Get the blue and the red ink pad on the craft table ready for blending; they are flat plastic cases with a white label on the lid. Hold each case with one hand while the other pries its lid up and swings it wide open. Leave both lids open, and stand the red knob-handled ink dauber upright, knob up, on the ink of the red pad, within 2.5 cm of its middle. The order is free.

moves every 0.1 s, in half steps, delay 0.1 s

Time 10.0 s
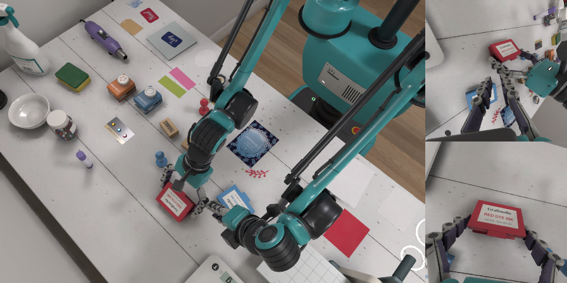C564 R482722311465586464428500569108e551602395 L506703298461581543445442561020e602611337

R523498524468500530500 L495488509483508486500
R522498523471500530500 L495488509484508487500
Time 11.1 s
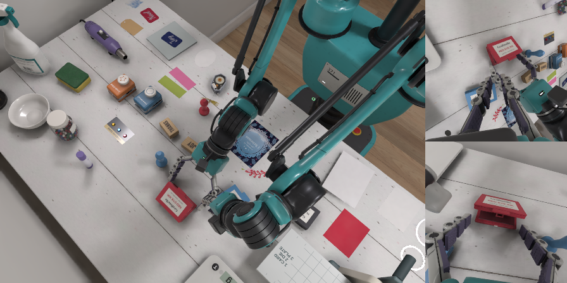C564 R486722315451571449428499569094e552601395 L500702304471588537444453568020e596611343

L434540564
L440544552
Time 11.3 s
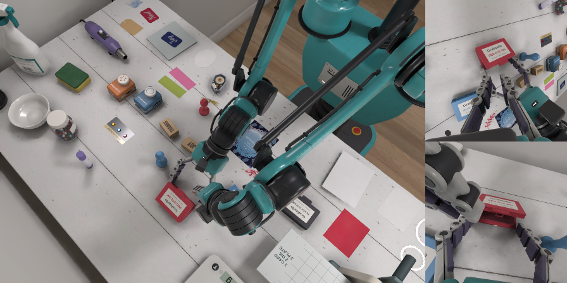C564 R486722315451571449428500569094e552601395 L495704308471588537444453568020e594613344

R502496501500500500495 L452518526
L463486501
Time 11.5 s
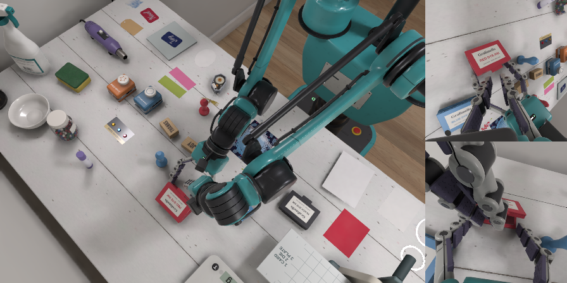C564 R486722315451571449428500569094e552601395 L489709314471588537444453568020e590619346

L471468482503492504500
L476470478507482508500
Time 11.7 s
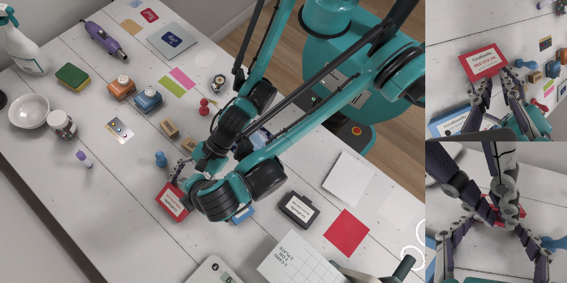C564 R485722315451571449428500569094e552601395 L486708314471588537444453568020e589621346

L477476476510476512500
L477482476511474513500
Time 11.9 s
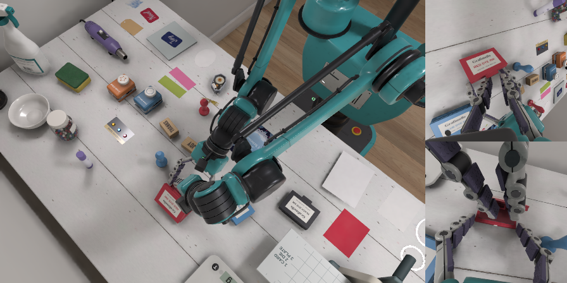C564 R485722315451571449428500569094e552601395 L484705312468587537441451564020e590621345

L473488474511474513500
L471494473510472515500
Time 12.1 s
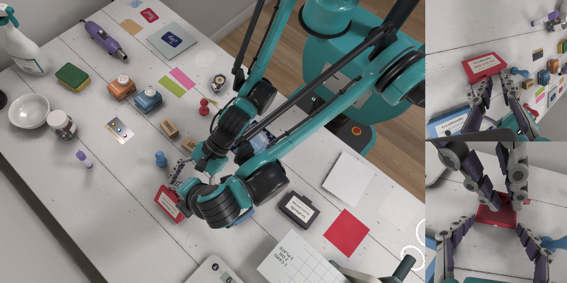C564 R485722315451571449428500569094e552601395 L483704310464585537439448560020e590620344

L471498473510470515500
L470502475510470515500
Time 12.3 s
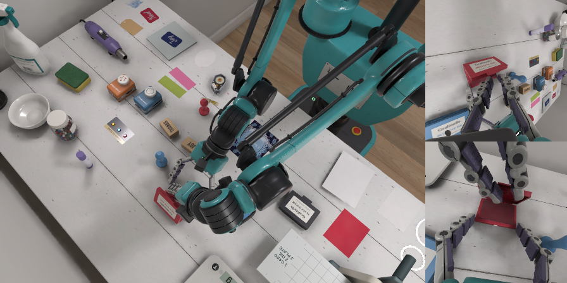C564 R485722315451571449428500570094e552601395 L480703307456582537436443552020e591621343

L471506478509470516500
L473510479509470516500
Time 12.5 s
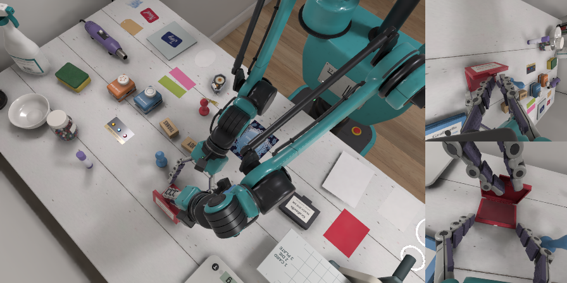C564 R485722315451571450428500570094e552601395 L478703305452580535435440546020e591621343

R505496498 L475512480508470518500
L475514480508470518500
